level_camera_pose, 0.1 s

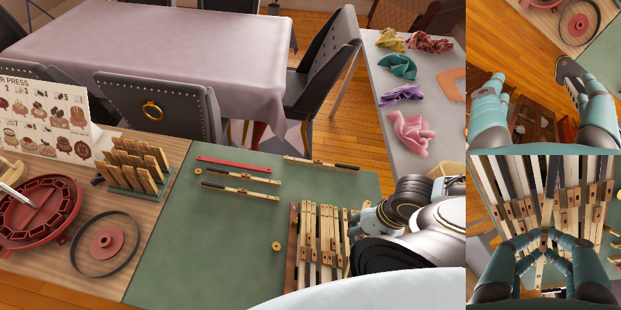R 338 607 197, -1 100 0, -92 -1 39, 5, tips 19 -9 131, 19 12 132, -19 8 130, -19 -9 130. L -489 359 19, 0 100 0, 91 0 41, 112, tips 19 66 131, 19 -66 131, -19 -66 131, -19 66 131. Base. Camera 730, 0 79 61, 100 0 0
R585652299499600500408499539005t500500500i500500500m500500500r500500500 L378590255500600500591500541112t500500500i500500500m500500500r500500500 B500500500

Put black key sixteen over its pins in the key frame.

R597653295500600500403500526000t500507497i500488495m500494497r500508497
